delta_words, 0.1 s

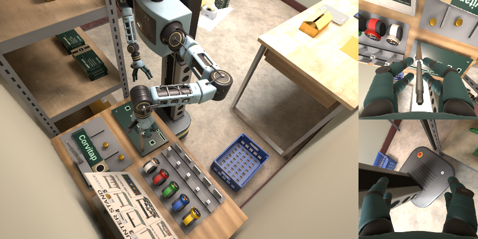R -155 1289 1140, 30 79 -53, -88 45 16, 112, tips 19 -66 131, 19 66 131, -19 66 131, -19 -66 131. L -71 834 454, 0 100 0, -81 0 59, 16, tips 18 16 131, 19 -17 131, -19 -17 131, -19 17 131. Base. Camera 1880, 8 85 52, 100 -9 0

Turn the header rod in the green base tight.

R right 0 tipaway 0t500500500i500500500m500500500r500500500 L left 5 down 1 away 3 ccw 19 close 6t500498500i500502500m500502500r500498500 B500500500
